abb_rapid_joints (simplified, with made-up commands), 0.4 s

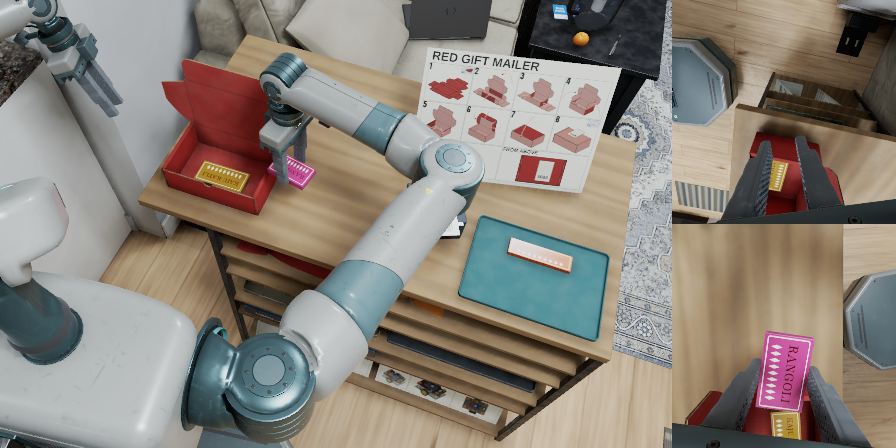R joints 86 29 -87 99 86 -92 -1, 612 -115 1005, -1 -1 -100, -94 33 0, 54. L joints 92 50 -94 83 110 -79 -46, 665 299 1041, -5 -34 -94, 97 20 -12, 29. Torso joints 775. Base. Camera -106 -340 2003, 51 9 -85, 21 -98 3
T_ROB_R: MoveAbsJ [85.6,29.0,-87.3,98.6,86.3,-91.5,-1.0], v10, fine, tool0;
T_ROB_R: g_MoveTo 54.2;
T_ROB_L: MoveAbsJ [91.9,49.7,-93.6,83.4,109.6,-79.3,-45.8], v10, fine, tool0;
T_ROB_L: g_MoveTo 28.8;
Set_torso [774.9];
Set_base [0.0,0.0,0.0];

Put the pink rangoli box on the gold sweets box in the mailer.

T_ROB_R: MoveAbsJ [83.8,10.5,-88.9,82.4,83.8,-89.3,-7.9], v400, fine, tool0;
T_ROB_R: g_MoveTo 48.2;
T_ROB_L: MoveAbsJ [91.8,49.7,-93.6,83.4,109.5,-79.1,-45.8], v10, fine, tool0;
Set_torso [776.4];
Set_base [-0.1,0.0,0.0];
